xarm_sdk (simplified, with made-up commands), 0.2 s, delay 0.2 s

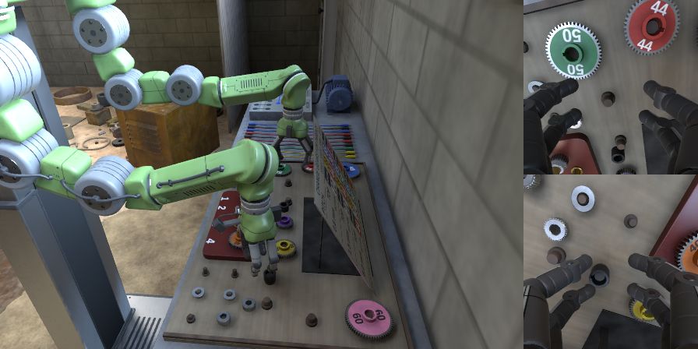R 532 -189 69, 0 0 -100, -41 91 0, 37, tips 18 -26 147, 18 26 146, -18 26 146, -18 -26 146. L 589 234 86, 0 0 -100, 98 -22 0, 67, tips 18 41 146, 18 -42 147, -18 -41 146, -18 41 146. Base. Camera 625 -765 656, -11 84 -53, 99 11 -4
right.set_servo_cartesian([532.3, -189.5, 69.2, -180.0, 0.0, -155.5])
right.set_gripper_position(246)
right.move_thumb(18.3, -26.3, 146.9)
right.move_index(18.4, 26.3, 146.2)
right.move_middle(-18.4, 26.1, 146.3)
right.move_ring(-18.4, -25.9, 146.4)
left.set_servo_cartesian([588.9, 234.3, 86.2, -179.8, 0.2, 77.3])
left.set_gripper_position(452)
left.move_thumb(18.3, 41.3, 146.4)
left.move_index(18.4, -41.8, 146.8)
left.move_middle(-18.4, -40.8, 146.2)
left.move_ring(-18.4, 40.8, 146.2)
base.move(0.0, 0.0, 0.0)

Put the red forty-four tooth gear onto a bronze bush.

right.set_servo_cartesian([532.3, -189.4, 69.3, -180.0, 0.1, -155.5])
right.set_gripper_position(250)
right.move_thumb(18.3, -26.5, 146.9)
right.move_index(18.4, 26.6, 146.3)
right.move_middle(-18.4, 26.2, 146.5)
right.move_ring(-18.4, -26.2, 146.4)
left.set_servo_cartesian([620.4, 266.0, 78.1, -180.1, 0.0, 33.3])
left.set_gripper_position(451)
left.move_thumb(18.3, 41.1, 146.3)
left.move_index(18.4, -42.2, 146.7)
left.move_middle(-18.4, -40.4, 146.2)
left.move_ring(-18.4, 40.4, 146.2)
base.move(-0.1, -0.1, 0.0)
